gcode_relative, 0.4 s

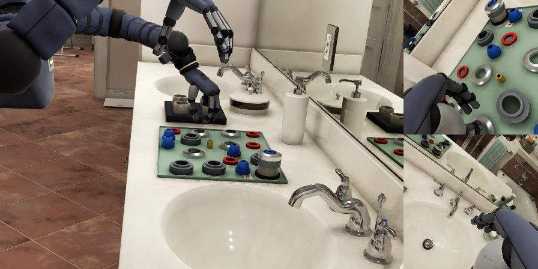R 391 -420 335, 0 0 -100, 98 -20 0, 96, tips 15 -12 123, 21 106 124, 4 106 125, -13 107 122, -28 104 102. L 535 113 63, -1 0 -100, -83 56 1, 16, tips 15 -31 124, 24 -62 125, 7 -62 125, -10 -41 65, -21 -39 59. Base. Camera 202 -1426 497, 20 93 -29, 98 -19 8

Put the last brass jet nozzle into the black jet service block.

T2 G91 G1 X8.5 Y-74.6 Z-13.5 A0.2 B0.0 C-15.5 S15.5
T2 M100 (ring) 0.0 1.0 0.4
